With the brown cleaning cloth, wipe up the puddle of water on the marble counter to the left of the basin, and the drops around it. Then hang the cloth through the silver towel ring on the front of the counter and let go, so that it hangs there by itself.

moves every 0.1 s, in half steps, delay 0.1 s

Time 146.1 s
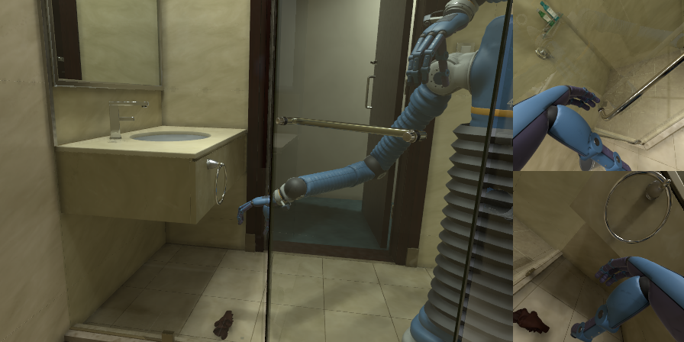C512 R497633591470595506408470524093t515487641i523595642m506595642r489596637e637578655 L599491464501600500581500559116t515527639i523389642m506389642r490388637e680439370

R466570507497510483500e459518455
R473556506496508487500e466514460
R479540505497508491500e473508467
R489518502e483504479
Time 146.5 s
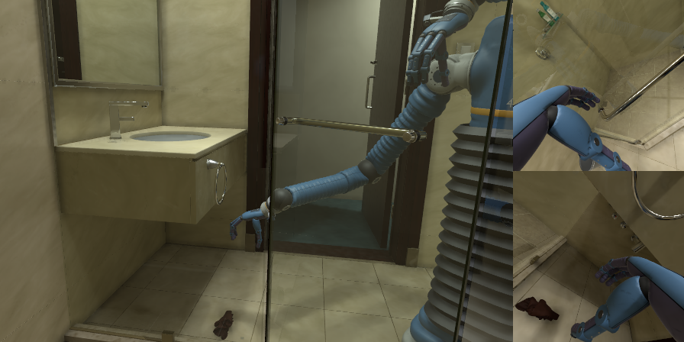C512 R490649593483598505407482532093t515487641i523595642m506595642r489596637e627582645 L599491464500600500581500559116t515527639i523389642m506389642r490388637e680438370

R498502502e493504491
hold
hold
hold
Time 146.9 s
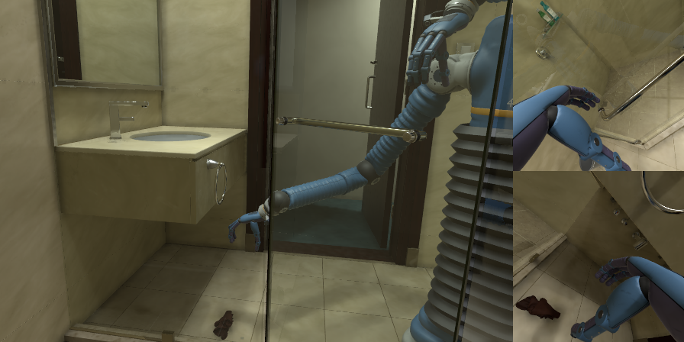C512 R489650593483598506407482532093t515487641i523595642m506595642r489596637e627582644 L599491464500600500581500559116t515527639i523389642m506389642r490388637e680439370

hold
hold
R500496502
hold
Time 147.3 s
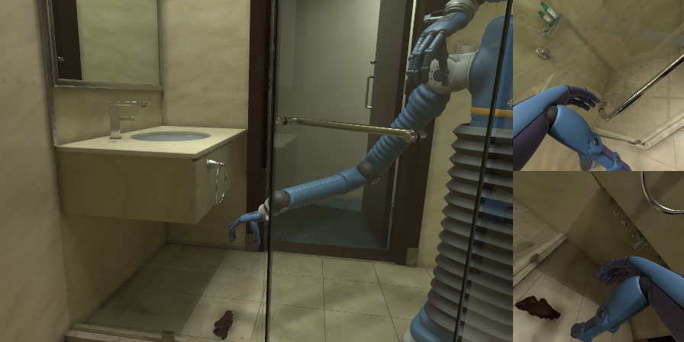C512 R489650593483598506407482532093t515487641i523595642m506595642r489596637e626582644 L599491464500600500581500559116t515527639i523389642m506389642r490388637e680439370

hold
hold
R502496498
R502500500e504514487
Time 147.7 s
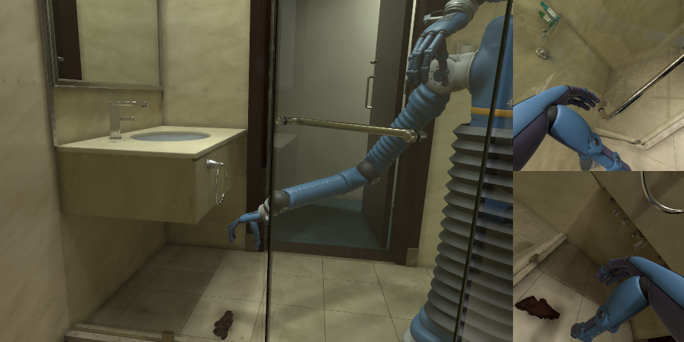C512 R489650593483598506407482532093t515487641i523595642m506595642r489596637e626582644 L599491464500600500581500559116t515527639i523389642m506389642r490388637e680439370

R502506500e510526479 L504494501
R502512500e510534477 Le496510501
R502514498500500500500e510536479 Le496514501
R502516500e509538481 Le494516501
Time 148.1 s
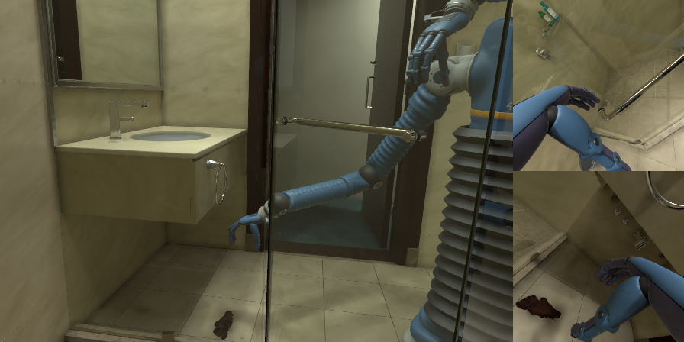C512 R489653593483598505407482532093t515487641i523595642m506595642r489596637e628586641 L600491464501600500581500559116t515527639i523389642m506389642r490388637e680439370

R504522501e510542479 Le494518501
R502526502e507544481 Le494522501
R502528500e507548481 L502494498e492524501
R502530500500500500500e507552481 Le492526501
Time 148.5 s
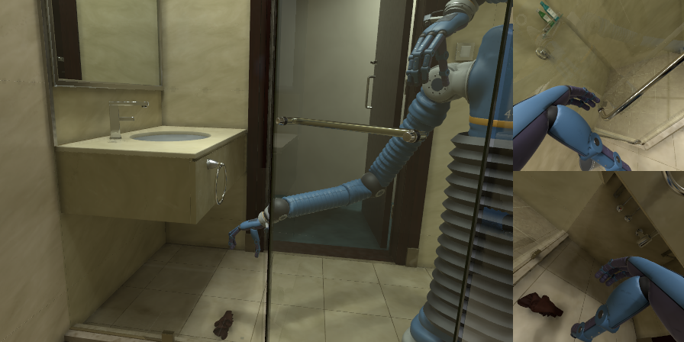C512 R490660593484598505407483532093t515487641i523595642m506595642r489596637e631597637 L599490464500600500581500559116t515527639i523389642m506389642r490388637e679444370

R502532500e505554481 Le492528501
R502536500e505556483 L504492501e490528500
R502538500e505558481 Le490530500
R502540500e505558481 Le490532500
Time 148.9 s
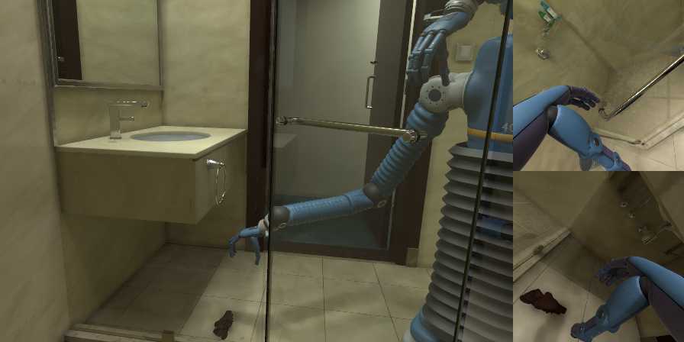C512 R490668594484599505407483532093t515487641i523595642m506595642r489596637e633606634 L599490464500600500581500559116t515527639i523389642m506389642r490388637e678448370

R500538500e503558480 Le488532500
R500540500e503558480 Le488532502
R502542498500500500500e503558480 Le488532502
R500540498e503558480 Le488534502
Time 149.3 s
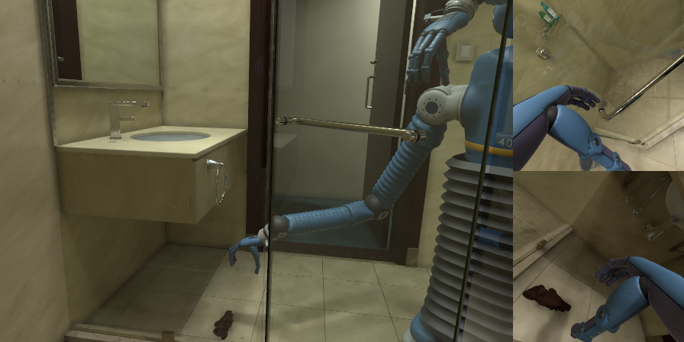C512 R490679594484599506407483532093t515487641i523595642m506595642r489596637e635621630 L599490464500600500581500559116t515527639i523389642m506389642r490388637e676456370

R500538500e503558482 Le486534502
R502540500e505558483 Le486536502
R500536500e503556484 Le486534502
R500534500e502556486 L504498501e485534504
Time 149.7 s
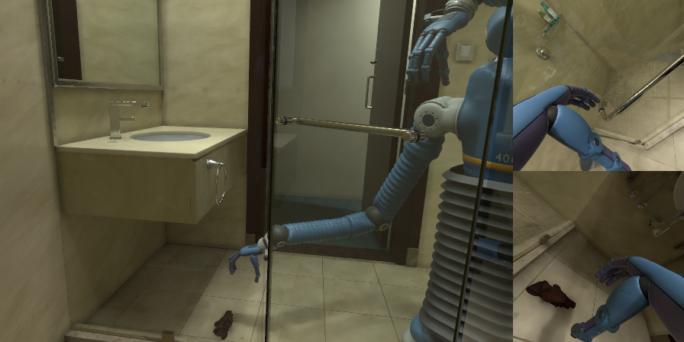C512 R490687594484599505407483532093t515487641i523595642m506595642r489596637e636630628 L599490464501600500581500559116t515527639i523389642m506389642r490388637e674461370

R500532498e502556486 Le485536504
R500530498e502556486 Le483536503
R500526500e500554488 Le485534504
R498522500e500554488 Le485534504
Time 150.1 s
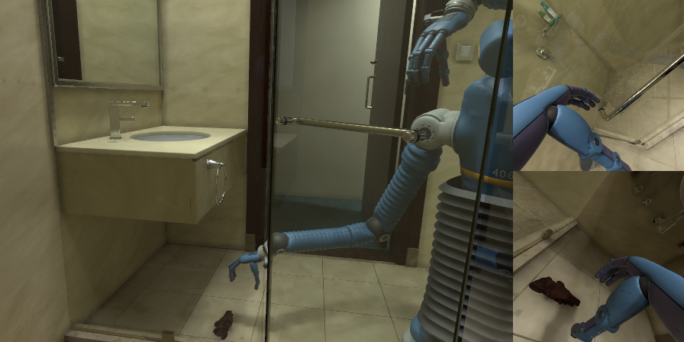C512 R490695594484599505407483532093t515487641i523595642m506595642r489596637e637642625 L599490464500600500581500559116t515527639i523389642m506389642r490388637e672468371

R500520500e500546486 Le485530504
R500516498e501538484 L502498500e488524502
R498510498e501530482 Le492518501
R500512500e503526482 L502502498
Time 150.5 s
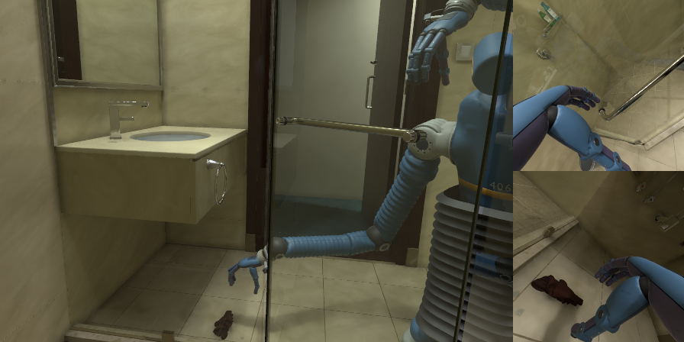C512 R490699593484599505407483532093t515487641i523595642m506595642r489596637e637652623 L600490465500600500581500559116t515527639i523389642m506389642r490388637e670473372

R500508500e503520480
R498502500e501516480
R500496500500500502500e501510484
R502498500
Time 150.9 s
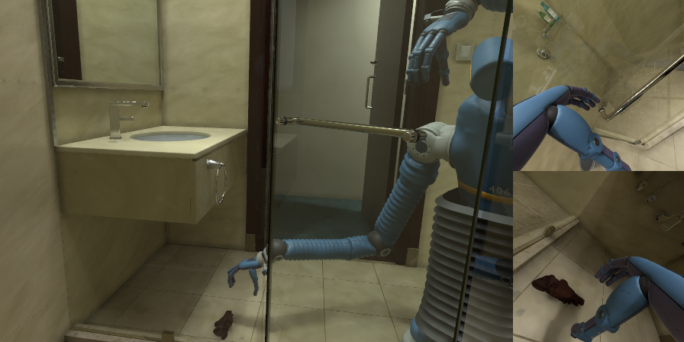C512 R489701593483598505407483532093t515487641i523595642m506595642r489596637e638657619 L599490464500600500581500559116t515527639i523389642m506389642r490388637e669475372

hold
hold
R490514509501496496500i500499500m500499500r500499500
R479530519499492494500t500501503i500495500m500496500r500496500
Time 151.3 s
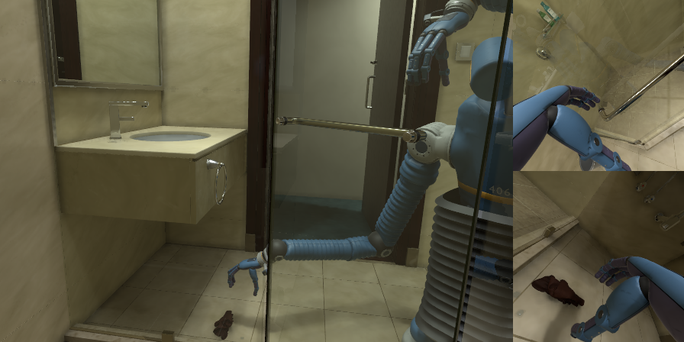C512 R488702594484599505406483531093t515487641i523595642m506595642r489596637e637657619 L599490464500600500581500559116t515527639i523389642m506389642r490388637e669475372

R467544529499490492500t500507500i500492500m500492500r500492500
R460554534497488491500t500511500i500495500m500490500r500490500
R456558535497488491500t500510499i500495500m500495500r500495500
R458558536498488489500t500504500i500499500m500500499r500496500
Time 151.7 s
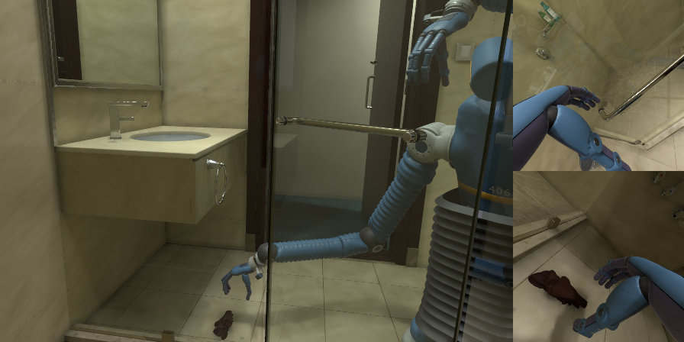C512 R482713599490599503404489524077t515496643i523589642m506586642r489587637e630654623 L599490464500600500581500559116t515527639i523389642m506389642r490388637e669475372

R460558534498486489500t500498501i500496500m500500499
R463562530497488491500t500496497i500499500m500498500
R474562524499494496500t500497497i500497500
R486558514m500498501
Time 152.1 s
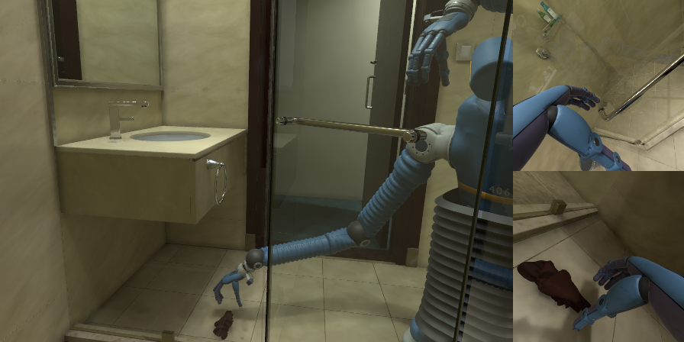C512 R473727606497600501401497516078t515492644i523586642m506585642r489585637e618648626 L599490464500600500581500559116t515527639i523389642m506389642r490388637e669475372

R493550507t501503499m500499500
R495540503t500505501
R498526502t500505501
R500514502t500506502i500496500m500498500
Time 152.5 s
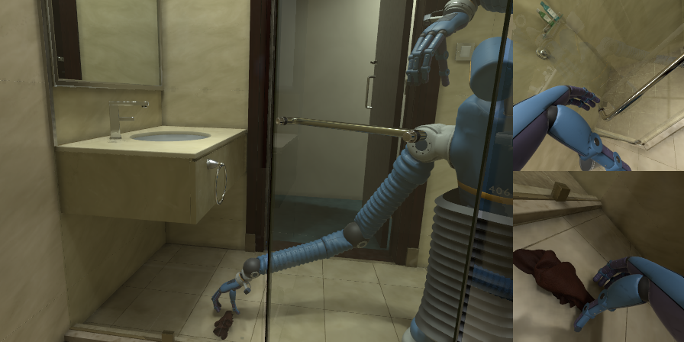C512 R472737607497600501401497516073t515496642i523584642m506584642r489585637e613648622 L599490464500600500581500559116t515527639i523389642m506389642r490388637e669475372

R502506502t500501500i500499500m500500501
R500500500t500501500m500500501
Ri500502500m500501500
hold
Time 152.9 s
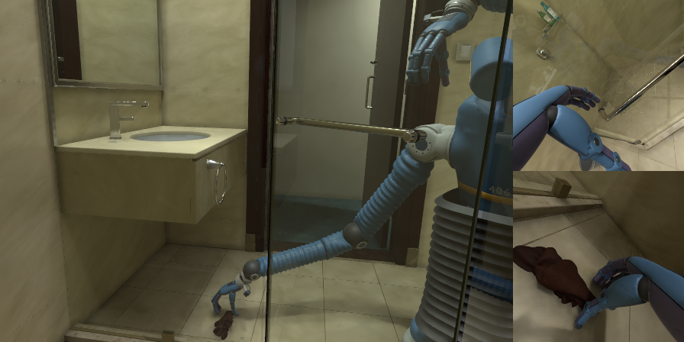C512 R472739608497600501401497516069t515499643i523583642m506584643r489585637e612649621 L599490464500600500581500559116t515527639i523389642m506389642r490388637e669475372

Rt500501500i500498500m500497499r500498500
Rt500505501i500495500m500495500r500495500
Rm500495500
Rt500505501i500495500m500495500r500495500
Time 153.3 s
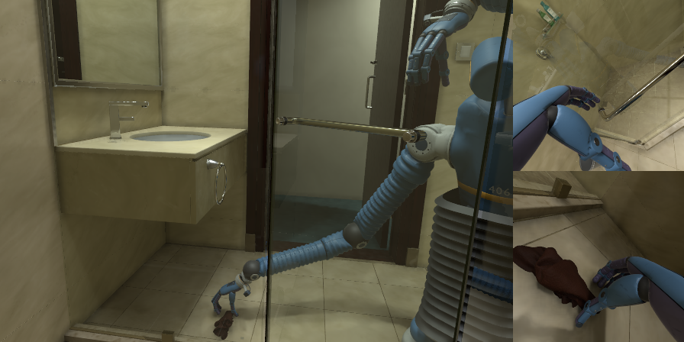C512 R472739608497600501401497516063t515502643i523580642m506580642r489581637e612649621 L599491464500600500581500559116t515527639i523389642m506389642r490388637e669475372

Rt500504500i500495500m500495500r500495500
Rt500504500i500495500m500495500r500495500
Rt500504500i500495500m500495500r500495500
Rt500505500i500495500m500495500r500495500
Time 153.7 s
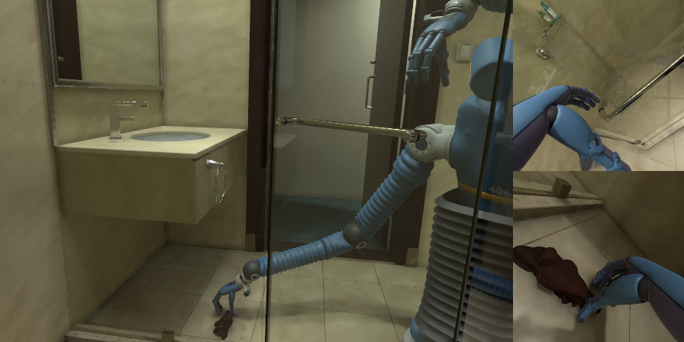C512 R472739608497600501401497516050t515509644i523573642m506573642r489575637e612649621 L599491464500600500581500559116t515527639i523389642m506389642r490388637e669475372

Rt499505500i500495500m500495500r500495500
Rt499505500i500495500m500495500r500495500
Rt500505500i500495500m500495500r500495500
Rt500505500i500495500m500495500r500495500
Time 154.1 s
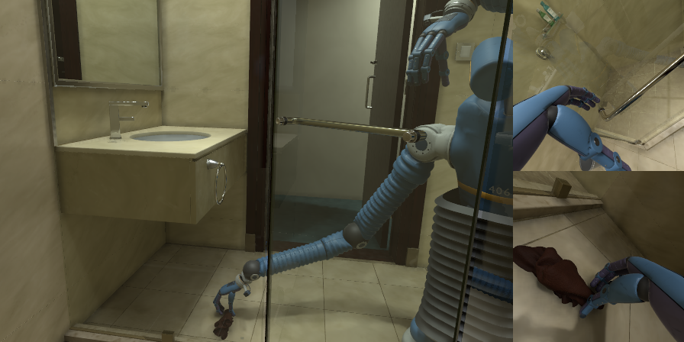C512 R472739608497600501401497516038t515515644i523568642m506568642r489569637e612649621 L599491464500600500581500559116t515527639i523389642m506389642r490388637e669475372

Rt500505500i500495500m500495500r500495500
Rt500505500i500495500m500495500r500495500
Rt500505500i500495500m500495500r500495500
Rt500505500i500495500m500495500r500495500
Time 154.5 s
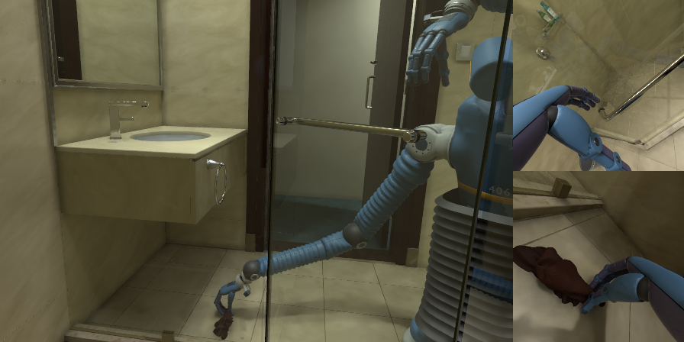C512 R472739608497600501401497516025t515521644i523561642m506561642r489563637e612649621 L599491464500600500581500559116t515527639i523389642m506389642r490388637e669475372

Rt500505500i500495500m500495500r500495500
Rt500505500i500495500m500495500r500495500
Rt500505500i500495500m500495500r500495500
Rt500504500i500495500m500495500r500495500
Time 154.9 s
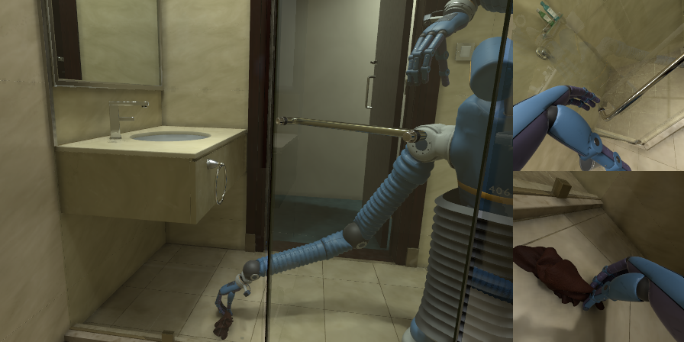C512 R472739608497600501401497516013t515527644i523555642m506555642r489556637e612649621 L599491464501600500581500559116t515527639i523389642m506389642r490388637e669475372

Rt500504500i500495500m500495500r500495500
Ri500494500m500495500r500495500
Rt500504500i500494500m500495500r500495500
Rt500504499i499493499m500494499r500495500
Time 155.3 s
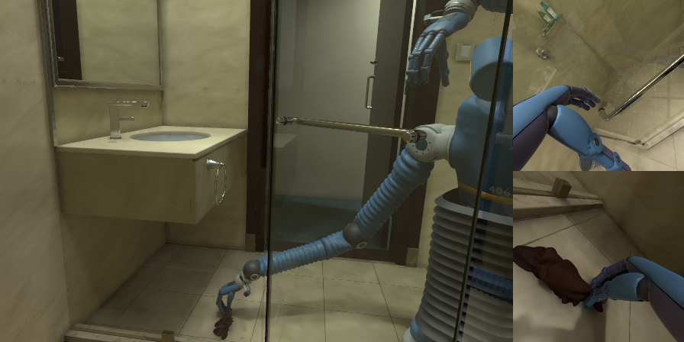C512 R472739608497600501401497516005t515529644i524550643m506549643r489549637e612649621 L599491464500600500581500559116t515527639i523389642m506389642r490388637e669475372

Rt500499500i499492499m500494499r500495500
Ri499492499m500494499r500495500
Rt500504500i499496498m500498499r500496500
Rt501513500i498494496m500498498r500497500
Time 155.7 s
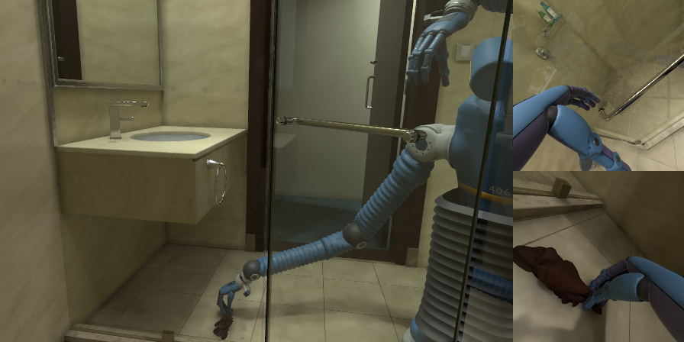C512 R472739608497600501401497516004t515525644i524545644m506545643r489543638e612649621 L599491464501600500581500559116t515527639i523389642m506389642r490388637e669475372

Rt501521499i497492495m500496497
Rt501523498i497489494m500494496
hold
hold
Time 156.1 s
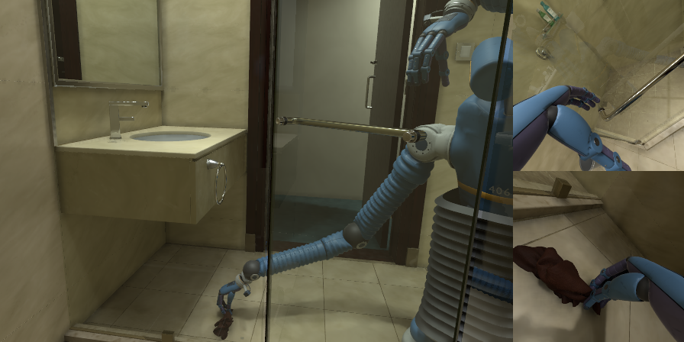C512 R472739608497600501401497516002t515529644i524545643m506547643r489542638e612649621 L599491464501600500581500559116t515527639i523389642m506389642r490388637e669475372

hold
hold
R505480497502500502500
R507460493501500504500
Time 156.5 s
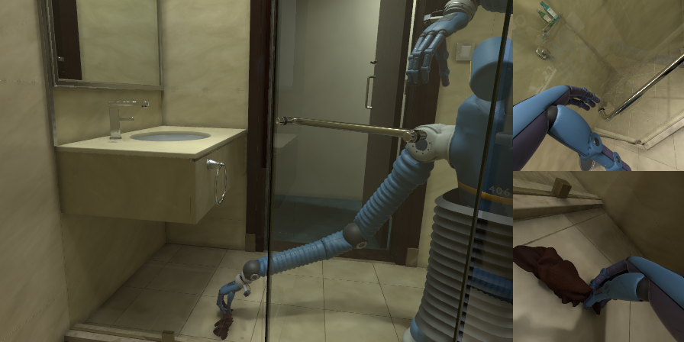C512 R472738607496600501401496516002t515529644i524545643m507547643r489542638e613649622 L599491464501600500581500559116t515527639i523389642m506389642r490388637e669475372

R512438492501500506500
R516422488503500509500
R521406485504502511500
R523394484504502513500e545504520
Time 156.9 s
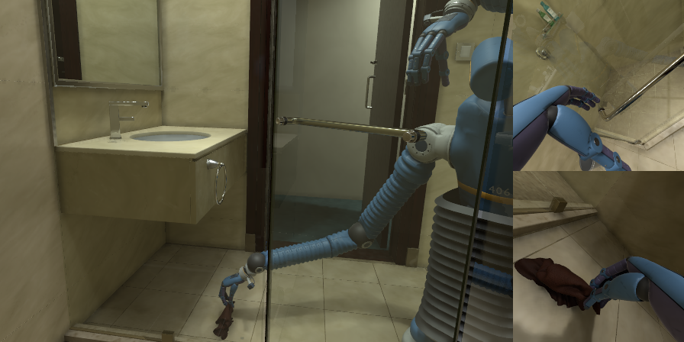C512 R474726605491600503402491516002t515529644i524545643m507547643r489542638e619650624 L599491464501600500581500559116t515527639i523389642m506389642r490388637e669475372

R525390484504502515500e546504518
R527390486503502517500e549506510
R531392487505504519500e552510503
R531390487507504521500e551512498
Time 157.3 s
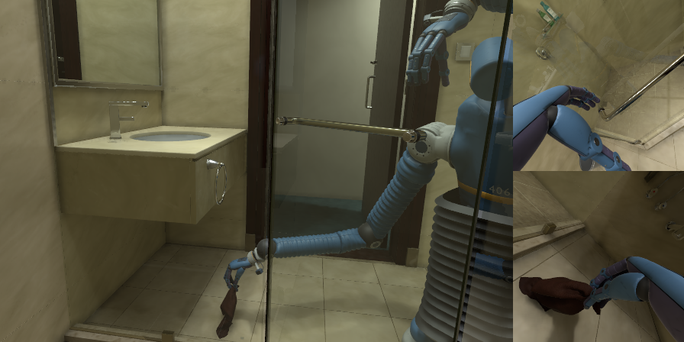C512 R479703602480598506404479517002t514529644i524545643m507548643r489542638e630651628 L599491464501600500581500559116t515527639i523389642m506389642r490388637e669475372

R533392487506504523500e550514494
R533392487506504523500
R533392487507504521500t502521498
R532392489507504521500
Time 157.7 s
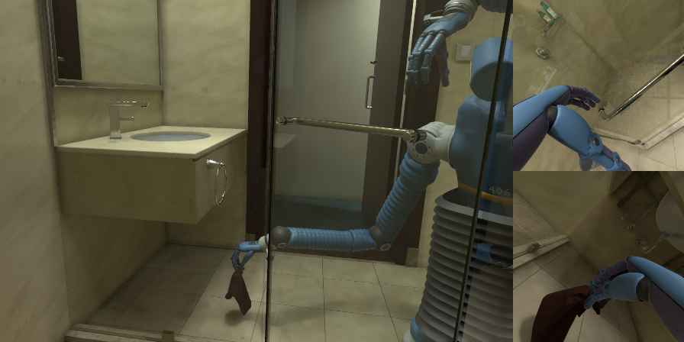C512 R485680600464593511409463519002t514530644i524546643m507548643r489542638e641653627 L599491464501600500581500559116t515527639i523389642m506389642r490388637e669475372

R532392489506504523500m499492496
R532392489506502523500e531508487
R533394487507502521500e526506490
R530394489507504521500e521506485
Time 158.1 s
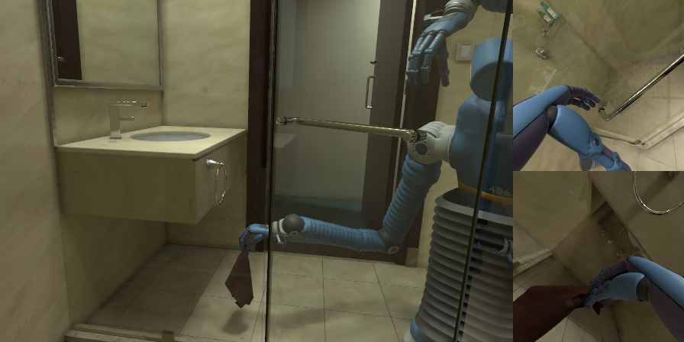C512 R492655598448584517418446519002t514530644i525546643m506548643r489542638e650656624 L599491464501600500581500559116t515527639i523389642m506389642r490388637e669475372

R528392488506504523500e515510480
R524392490506504523500e507510481
R518392491506504523500e497508483
R512390492507504521500e486504486
